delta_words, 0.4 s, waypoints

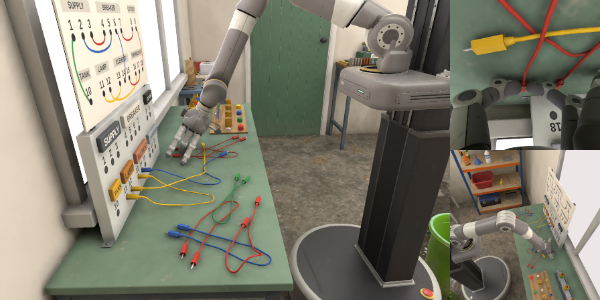R -191 471 1064, -54 84 -4, -5 -7 -100, 7, tips 0 -18 158, 30 124 158, 0 12 160, -30 120 161. Camera 479, -2 41 91, 100 4 0

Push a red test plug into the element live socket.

R down 1 away 1 tipaway 1 close 7t500507497i500494505m500489494r500493506
